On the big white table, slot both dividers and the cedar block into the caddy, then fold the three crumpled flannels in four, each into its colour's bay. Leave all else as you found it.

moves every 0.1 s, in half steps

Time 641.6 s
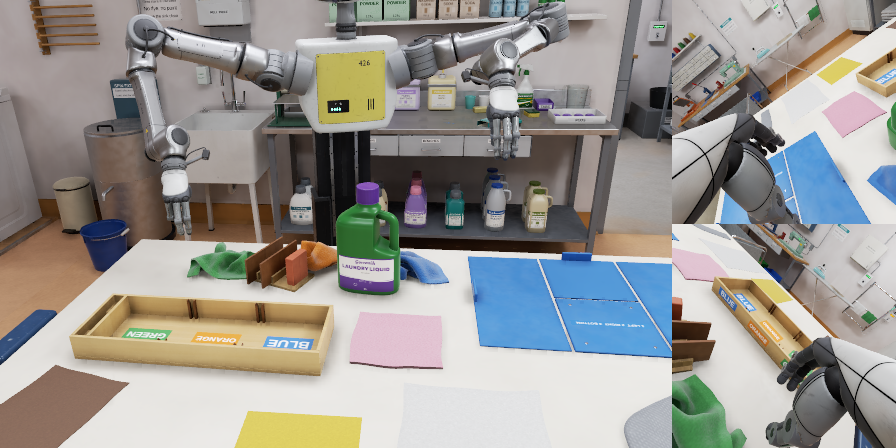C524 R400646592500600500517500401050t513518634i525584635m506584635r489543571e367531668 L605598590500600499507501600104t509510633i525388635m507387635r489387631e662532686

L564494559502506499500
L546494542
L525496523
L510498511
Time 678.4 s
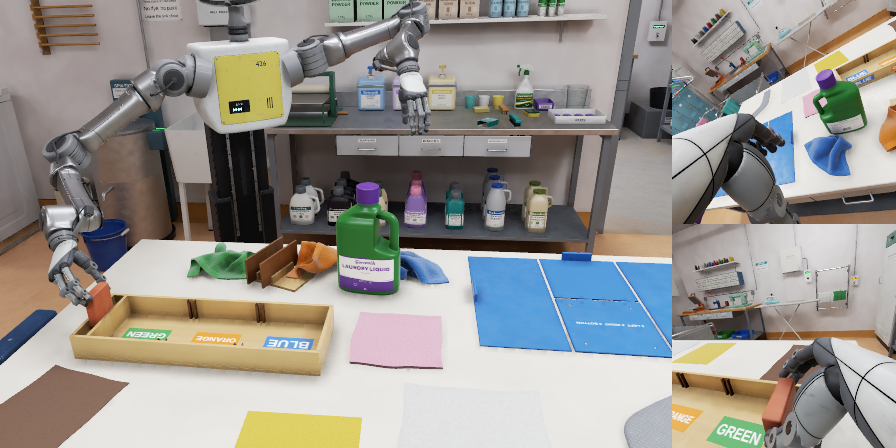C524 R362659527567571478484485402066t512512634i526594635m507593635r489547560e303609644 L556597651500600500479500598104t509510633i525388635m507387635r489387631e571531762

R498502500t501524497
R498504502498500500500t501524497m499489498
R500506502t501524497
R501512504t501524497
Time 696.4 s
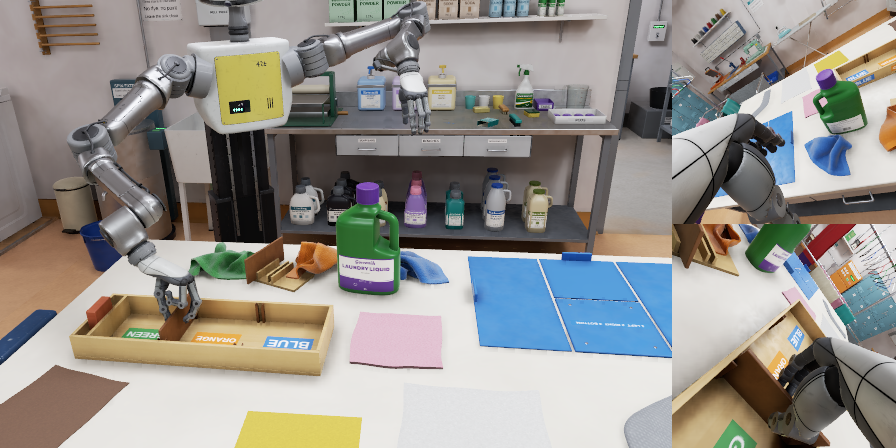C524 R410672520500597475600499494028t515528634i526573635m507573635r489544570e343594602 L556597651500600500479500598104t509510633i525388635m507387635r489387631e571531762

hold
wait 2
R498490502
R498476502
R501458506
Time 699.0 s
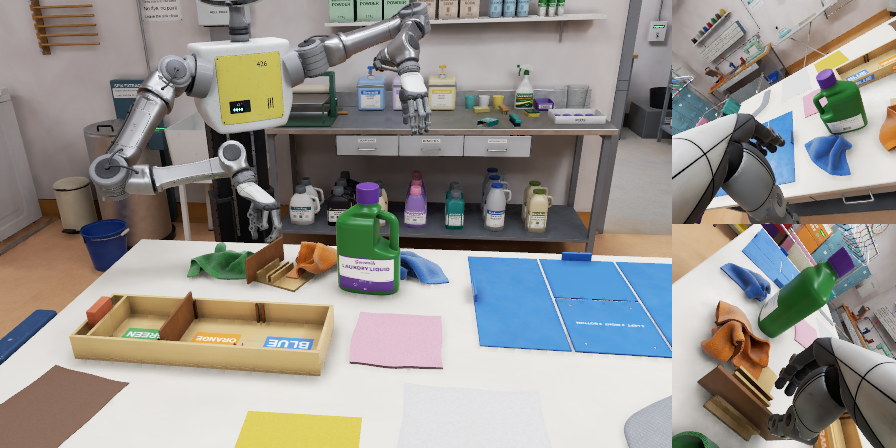C524 R450658597488597478587500450032t515527634i526575635m507575635r489544571e346618615 L556597651500600500479500598104t509510633i525388635m507387635r489387631e571531762

R504506513
hold
hold
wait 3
R496500499
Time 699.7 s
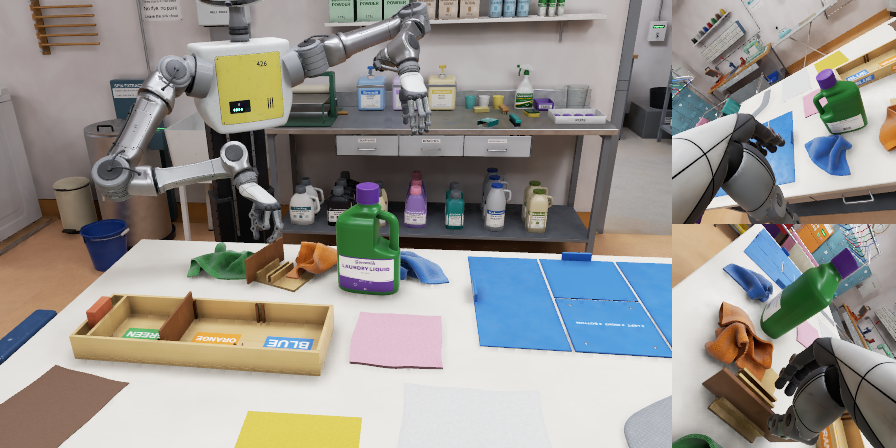C524 R451659597488597478587500450032t515527634i526575635m507575635r489544571e347619615 L556597651500600500479500598104t509510633i525388635m507387635r489387631e571531762

hold
hold
hold
E508497
E531489
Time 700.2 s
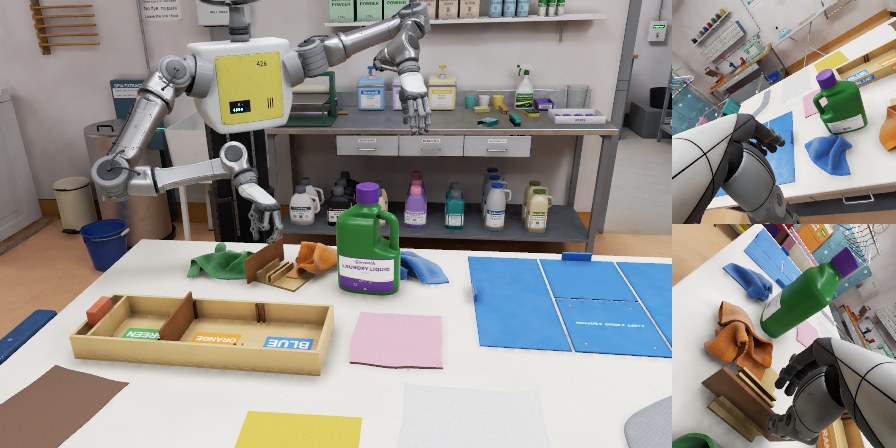C524 R451659597488597478587500450032t515527634i526575635m507575635r489544571e347619615 L556597651500600500479500598104t509510633i525388635m507387635r489387631e571531762

E559480
E577474
E574475
E550483
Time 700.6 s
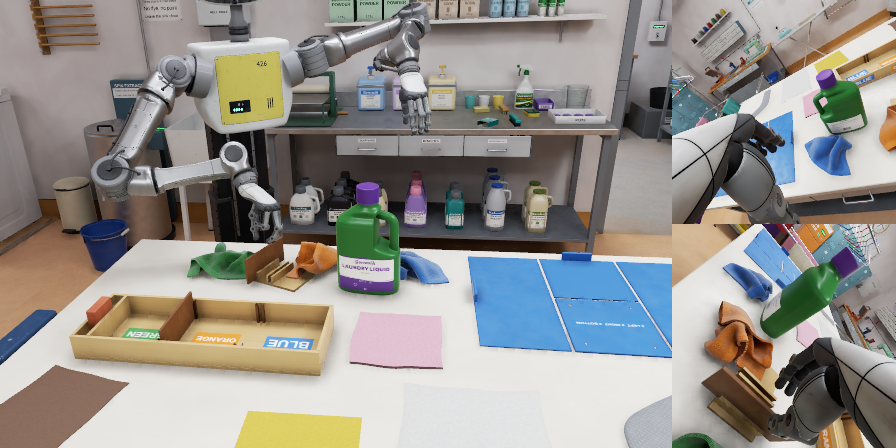C524 R451659597487597478587500450032t515527634i526575635m507575635r489544571e347619615 L556597651500600500479500598104t509510633i525388635m507387635r489387631e571531762

hold
hold
hold
hold
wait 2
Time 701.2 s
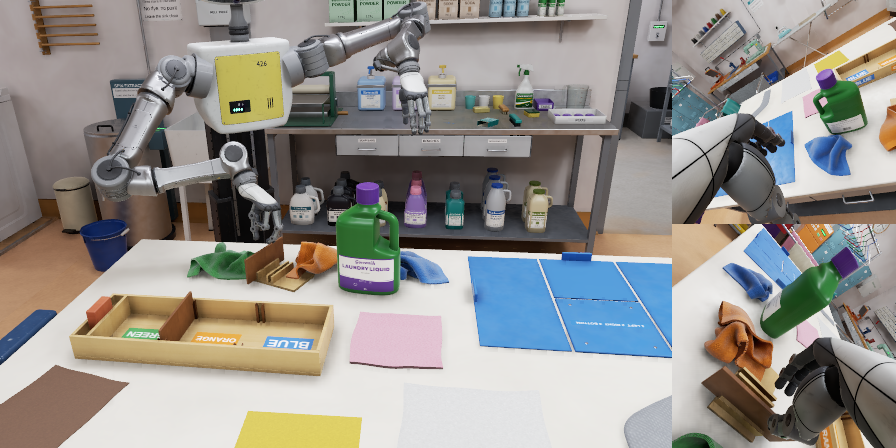C524 R451659597487597478587500450032t515527634i526575635m507575635r489544571e347619615 L556597651500600500479500598104t509510633i525388635m507387635r489387631e571531762

R498510502
R496524501
R496542501
R496550499
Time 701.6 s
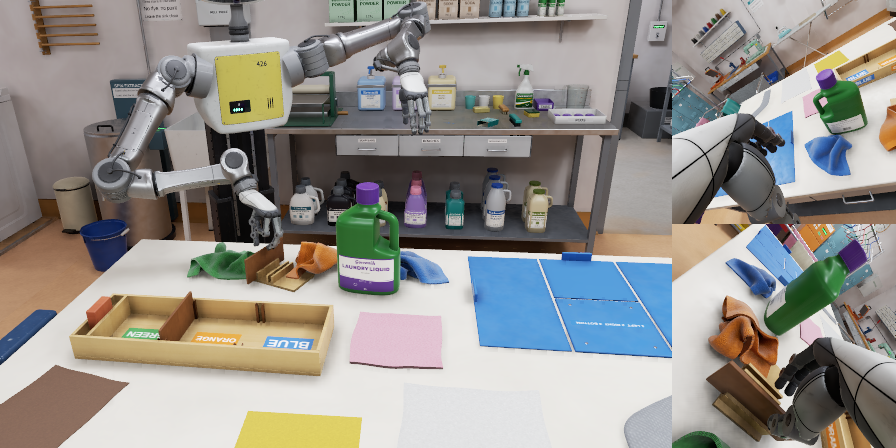C524 R450664597487597478587500450032t515527634i526575635m507575635r489544571e346621617 L556597651500600500479500598104t509510633i525388635m507387635r489387631e571531762

R498548500500502500500
R498534502
R498516502
hold
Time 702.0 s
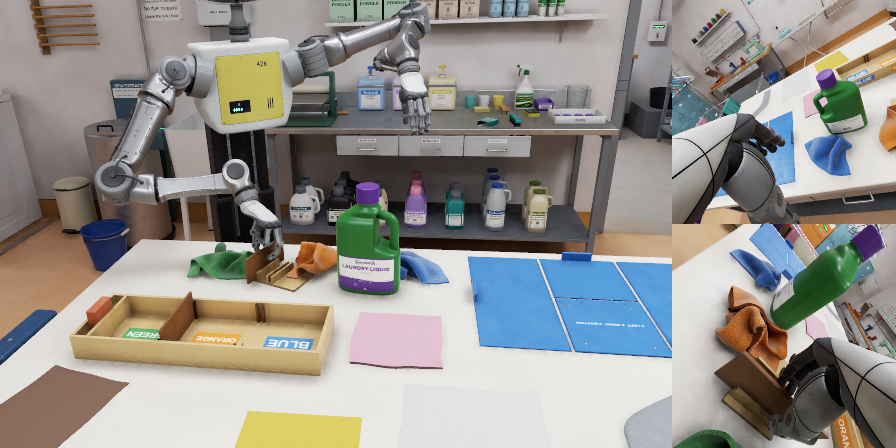C524 R450671597487597478586500449032t515527634i526575635m507575635r489544571e346625620 L556597651500600500479500598104t509510633i525388635m507387635r489387631e571531762

hold
R498498502t501503500i500499500m499498500
Rt501506500i500495500m499495500
Rt501506500m500495500
Rt501505500i500495500m500495500
Rt501505500i500495500m500495500
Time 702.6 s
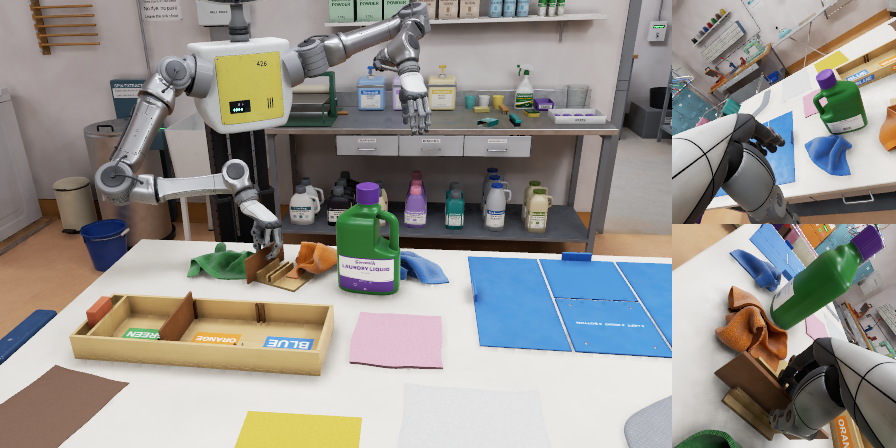C524 R450671597487597478586500449022t515532634i526570635m507570635r489544571e346625620 L556597651500600500479500598104t509510633i525388635m507387635r489387631e571531762

Rt501504500i500495500m500495500
Rt501505500i500495500m500495500
Rt501505500i500495500m500495500
Ri500495500m500495500
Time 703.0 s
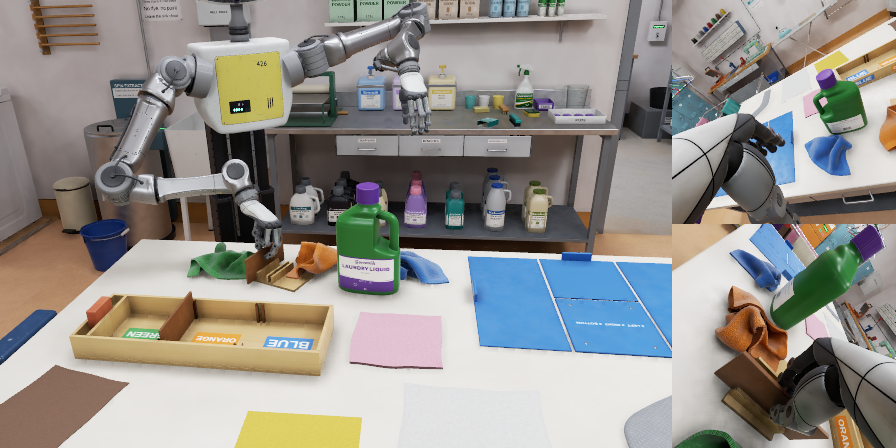C524 R450671597487597478586500449009t516538634i526564635m507563636r489544571e346625620 L556597651500600500479500598104t509510633i525388635m507387635r489387631e571531762

Rt501504500i500495500m500495500
Rt501505500i500495500m500494500
Rt500500499i500494500m500499500
Rt500504498i499498499m500498498
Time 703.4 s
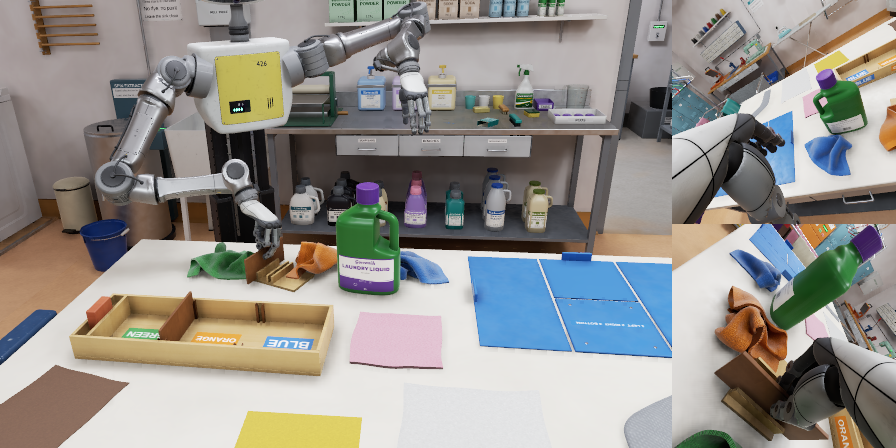C524 R450671597487597478586500449003t517540635i526559636m507559636r489544571e346625620 L556597651500600500479500598104t509510633i525388635m507387635r489387631e571531762

Rt501510496i498497498m500496497r500500499
Rt502515495i498496497m500494497r500500497
Rt501514496i499495498
Rt501513496i499494498r500500497
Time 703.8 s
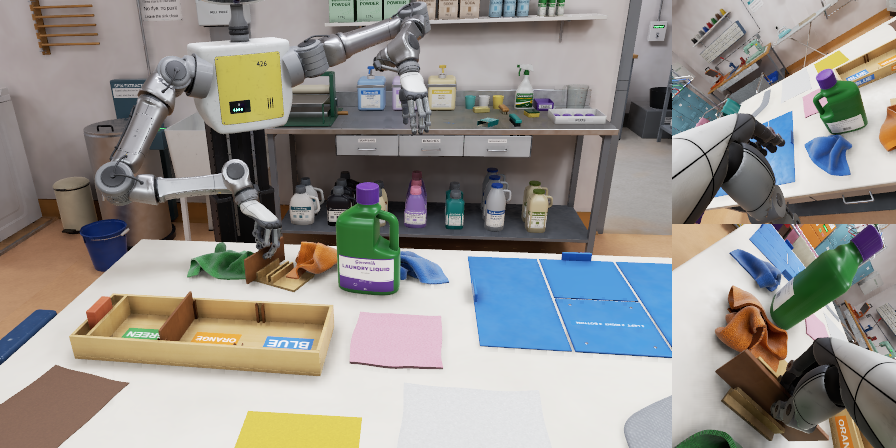C524 R450671597487597478586500449001t517541634i525559635m507559635r489544568e346625620 L556597651500600500479500598104t509510633i525388635m507387635r489387631e571531762

Rt501512496r500500497
Rt501512496m499494497r500500497
Rt501512496r500501497
Rt501512496r500501497
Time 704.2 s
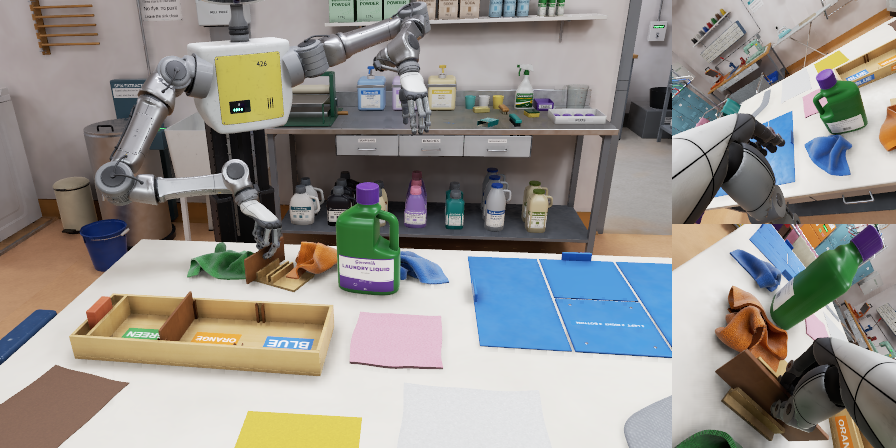C524 R450671597487597478586500449001t517542634i526560636m507559635r489544565e346625620 L556597651500600500479500598104t509510633i525388635m507387635r489387631e571531762

Rt501512496r500501497
R498488502t501512496r500501497
R498476502t501512496
R498454502t501512496r500501498e502478478
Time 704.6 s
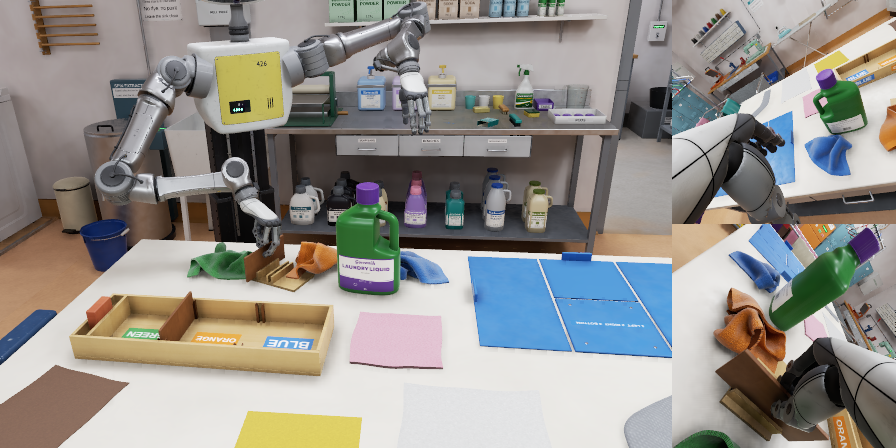C524 R450670597487597478586500449001t517542634i526560636m507559635r489545561e346624620 L556597651500600500479500598104t509510633i525388635m507387635r489387631e571531762

R498434500t501512496r500501499e504468470
R498420491500498500500t501512496e505460464
R498418481t501512496e505456464
R498434457500494500500t501512496e499450463
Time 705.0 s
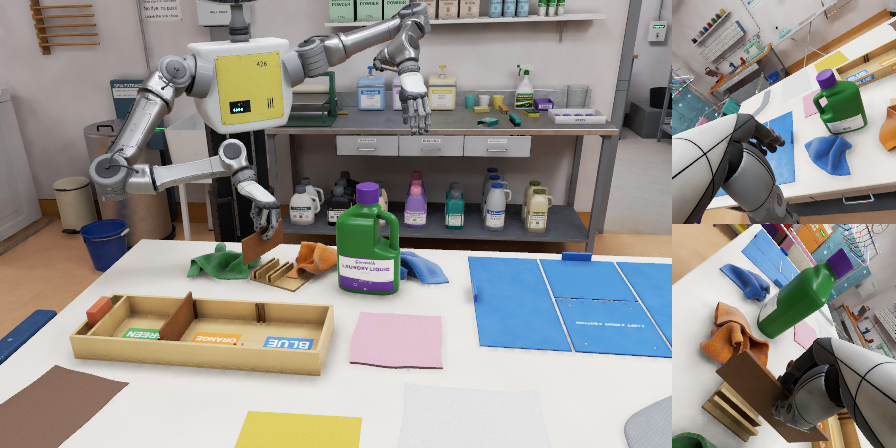C524 R450655595488597478587500450001t517542634i526560636m507559635r489547560e347617613 L556597651500600500479500598104t509510633i525388635m507387635r489387631e571531762

R499454433500490500500t501512496
R498478408500488500500t501512496
R498490396500486500500t500512496
R498496387500486500500t500512496
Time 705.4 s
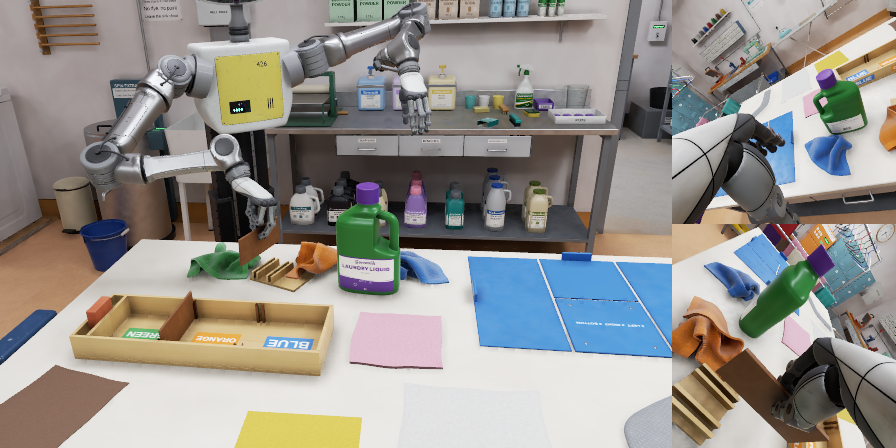C524 R451649578489597477591501458001t517542634i526560636m507559635r489547560e345606607 L556597651500600500479500598104t509510633i525388635m507387635r489387631e571531762

R500496388500486498500t500512496
R500498388500486498500t500512496
R500498388498484498500t500512496
R498498387498484500500t500512496
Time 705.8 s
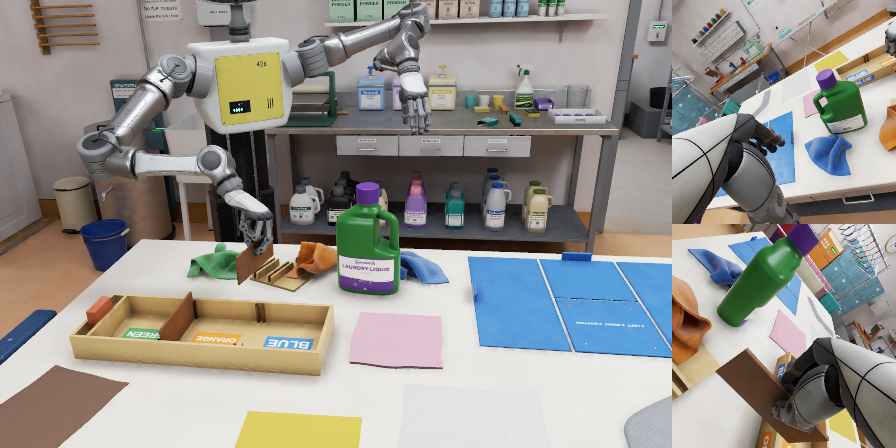C524 R451649554491597477595501468001t517542634i526560636m507559635r489547560e348598602 L556597651500600500479500598104t509510633i525388635m507387635r489387631e571531762

R498498387498486500500t500512496
R500498388498486500500t500512496
R499498390498486500500t500512496
R498500394500486500500t500512496
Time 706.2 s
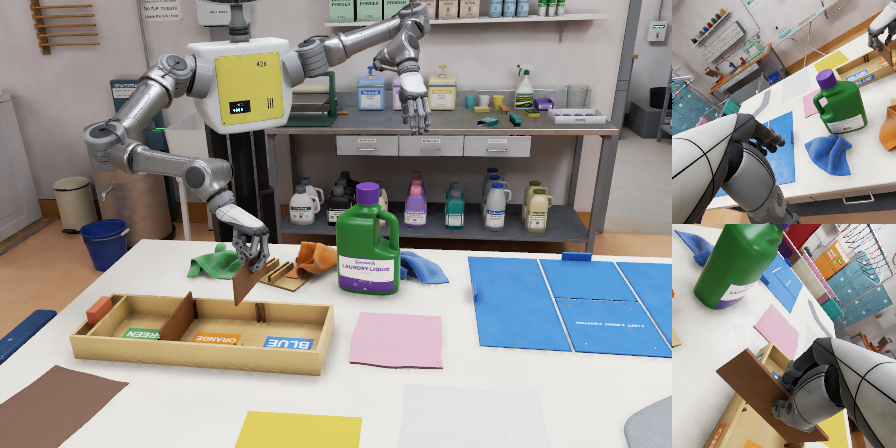C524 R451649534494597476597501476001t517542634i526560636m507559635r489547560e358591597 L556597651500600500479500598104t509510633i525388635m507387635r489387631e571531762

R499504400500486500500t500512496
R499514420498490500500t500512496i499493497
R498524447498492500500t500512496
R497528475t500512496
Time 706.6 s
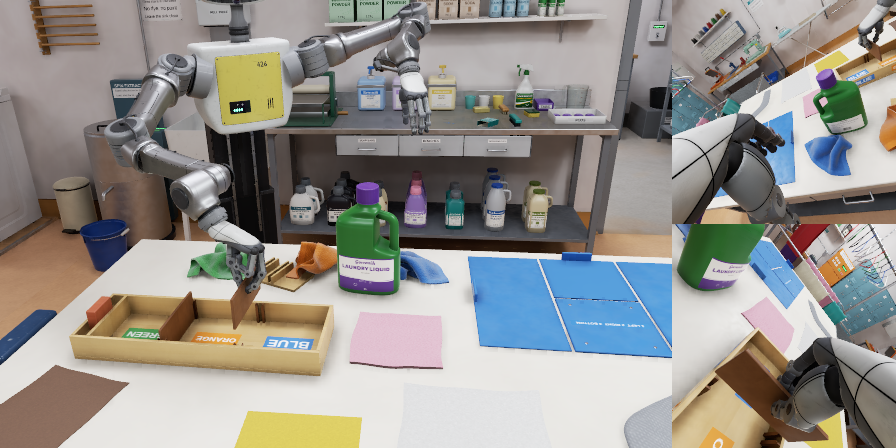C524 R452652514496597476599500485001t517542634i526559635m507559635r489547560e373588594 L556597651500600500479500598104t509510633i525388635m507387635r489387631e571531762

R497522493t500512496i498494498
R495512503t500512496
R497504506t500512496
Rt500512496
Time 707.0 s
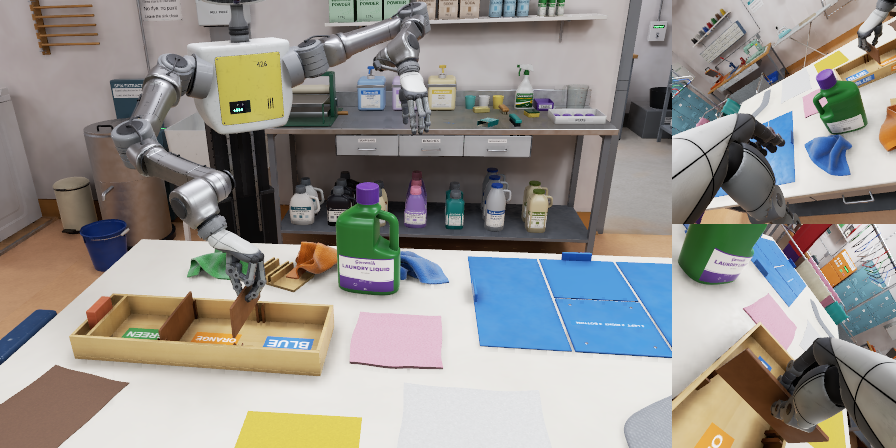C524 R451655513496597476599501486001t517542634i525560635m507559635r489547560e375589594 L556597651500600500479500598104t509510633i525388635m507387635r489387631e571531762

Rt500512496
Rt500512496
Rt500512496
Rt500512496
Rt500512496
R497496504t500512496
Rt500512496
Rt499512496
Rt499512496
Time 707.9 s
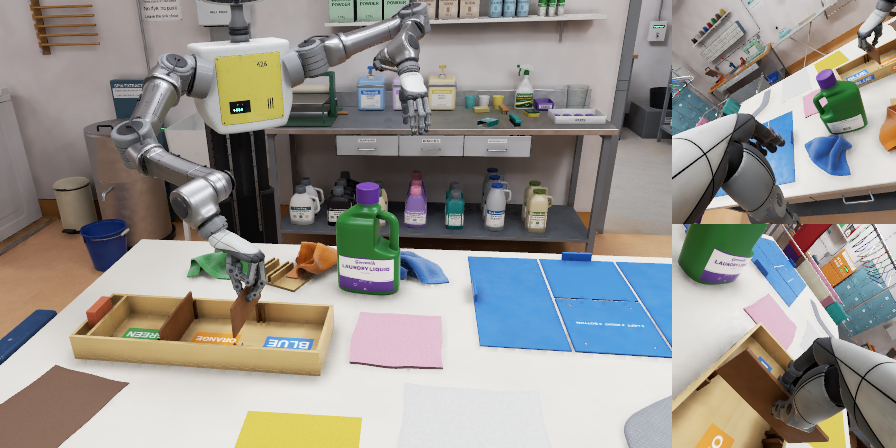C524 R452655513496597476599501486001t517542634i525560635m507559635r489547560e375589594 L556597651500600500479500598104t509510633i525388635m507387635r489387631e571531762

R498498502500498498500t499512496m499495498
R498500502505496497500t499512496
R496500501507494495500t499512496
R496500501507492495500t499511496
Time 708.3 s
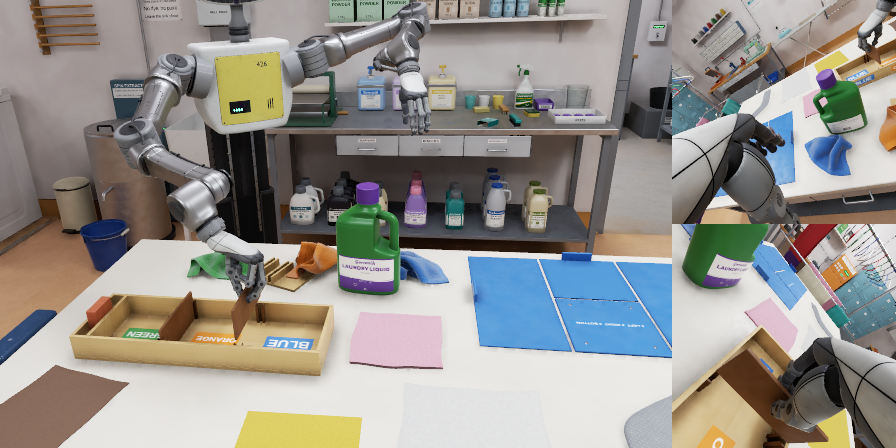C524 R452655512499598479599499489001t517542634i525560636m506559635r489547560e377589594 L556597651500600500479500598104t509510633i525388635m507387635r489387631e571531762

R496502501507494495500t499511496
R497504504t499511496
R497506504t499511496
R496508501t499511496
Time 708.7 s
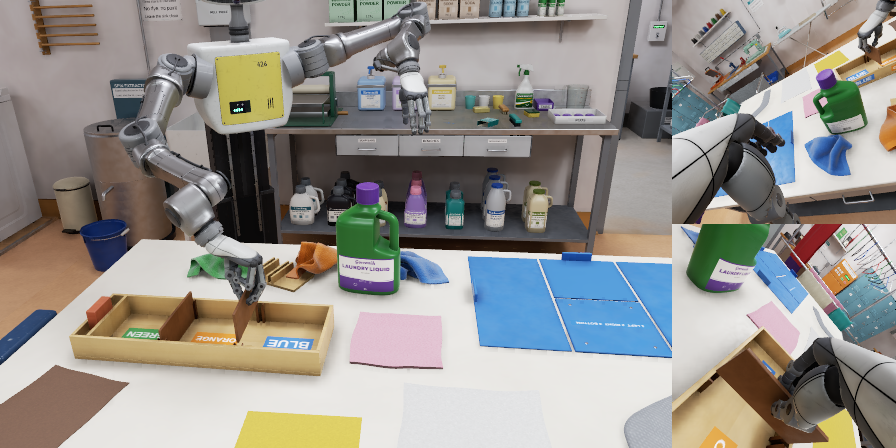C524 R452657512501598482600497491002t517542634i525560635m506559635r489547560e380589594 L556597651500600500479500598104t509510633i525388635m507387635r489387631e571531762

R496508499t499511496
R498506500t499511496
R498506500498500500500t499511496
R498508502496500501500t498511497
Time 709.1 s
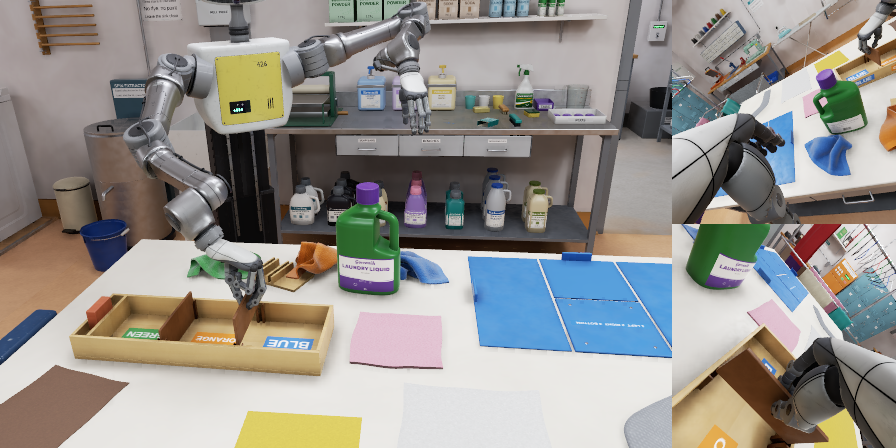C524 R452659511501598481600497491002t517541634i525560635m506559635r489547560e383590594 L556597651500600500479500598104t509510633i525388635m507387635r489387631e571531762

R497510506494500501500t498511497
R496514507494500501500t498511497
R496520509492500500500t498512496
R498524510494500501500t498512496e501512506
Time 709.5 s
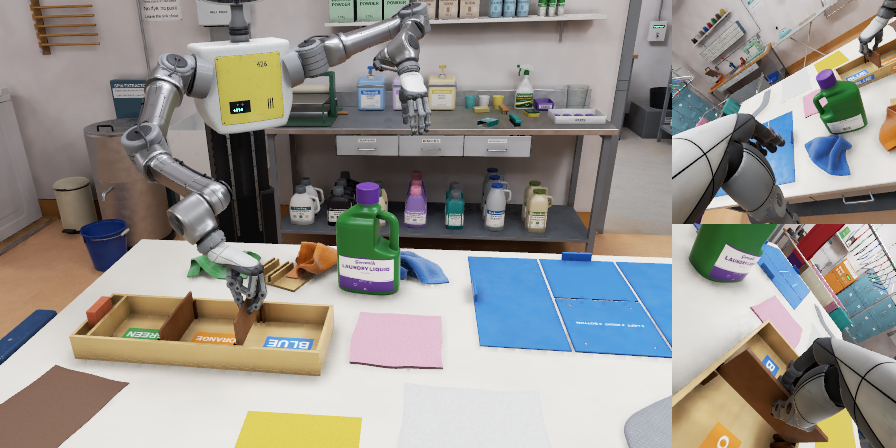C524 R452663512500597476600498491002t517542634i525560635m506559635r489547560e381593595 L556597651500600500479500598104t509510633i525388635m507387635r489387631e571531762

R498530510494500501500t498512496e507512504
R498536508t498511496
R499534506t498511496
R497524504t498511496
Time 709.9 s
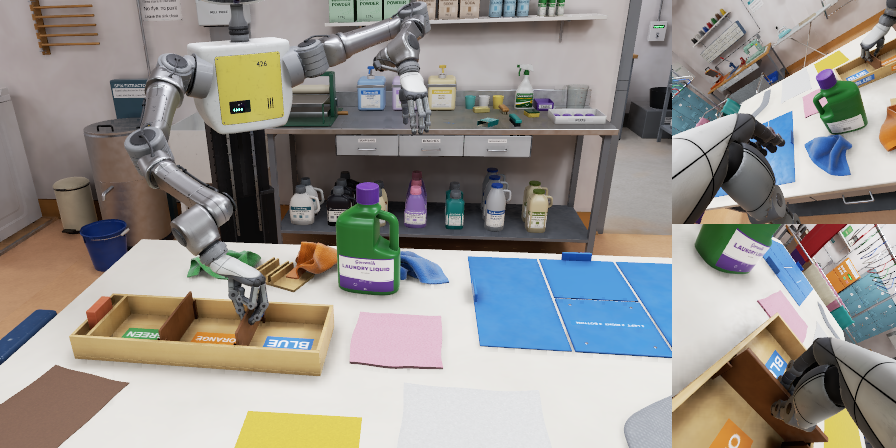C524 R452670513500597475600498491001t517542634i525560635m506559635r489547560e382595596 L556597651500600500479500598104t509510633i525388635m507387635r489387631e571531762

R499512504t498511496
Rt498511496
Rt498511496
Rt497511496
Rt497511496
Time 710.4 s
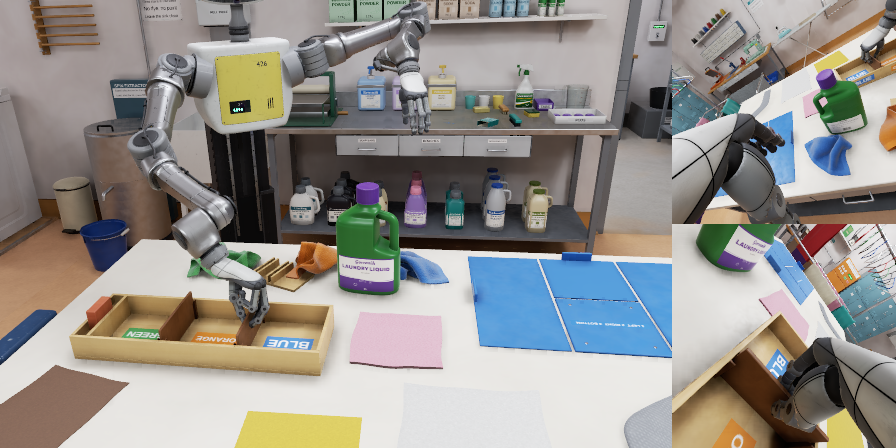C524 R452672513500597474600498491002t517541634i525560635m506559635r489547560e383596597 L556597651500600500479500598104t509510633i525388635m507387635r489387631e571531762

Rt497511496
Rt497511496
Rt497511496
R495496505t497511496
Rt497511497
Rt497511497
